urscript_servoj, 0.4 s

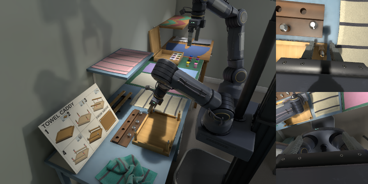R joints -38 20 24 65 -19 114 57, 309 -6 517, 0 0 -100, 0 -100 0, 110. L joints 18 49 34 117 -99 49 97, 477 146 63, 37 7 -93, 17 -99 -1, 42. Torso joints 502. Base. Camera 30 962 794, 47 -70 -54, -83 -56 0
servoj([-0.6596, 0.3421, 0.4165, 1.1404, -0.3275, 1.9838, 0.9888]) # right
rq_move(0) # right
servoj([0.3073, 0.8605, 0.5999, 2.0388, -1.7208, 0.8497, 1.6950]) # left
rq_move(158) # left
set_torso([0.502])
set_base([0.000, 0.000, 0.0000])

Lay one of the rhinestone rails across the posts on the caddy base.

servoj([-0.6595, 0.3415, 0.4166, 1.1415, -0.3273, 1.9832, 0.9891]) # right
servoj([0.3040, 0.7866, 0.6376, 2.0498, -1.6203, 0.8599, 1.6306]) # left
